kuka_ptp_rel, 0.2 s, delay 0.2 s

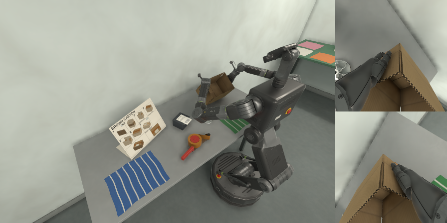R joints 56 47 -54 96 75 -67 123, 543 -152 989, 18 89 -42, 34 -46 -82, 30, tips 55 104 74, 26 144 97, 4 154 102, -18 145 97, -40 123 85. L joints 52 22 -48 94 53 -79 135, 542 -1 986, 18 -89 -42, -34 -46 82, 30, tips 55 -104 74, 27 -143 96, 5 -154 101, -17 -145 97, -40 -123 84. Torso joints 348. Base. Camera -389 914 1876, 67 -33 -67, -50 -86 -8

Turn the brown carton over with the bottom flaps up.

R: PTP_REL {A1 2.13, A2 -3.06, A3 -0.41, A4 -6.65, A5 3.28, A6 -4.66, A7 -1.43}
R: GRIP(27.8)
R: SET_thumb({thumb_x 0.9, thumb_y 0.2, thumb_z -0.1})
L: PTP_REL {A1 2.02, A2 -2.17, A3 0.38, A4 -6.39, A5 3.55, A6 -2.83, A7 -1.37}
L: GRIP(29.2)
L: SET_thumb({thumb_x 0.9, thumb_y 0.3, thumb_z 0.2})
L: SET_index({index_x 0.0, index_y -0.9, index_z -0.8})
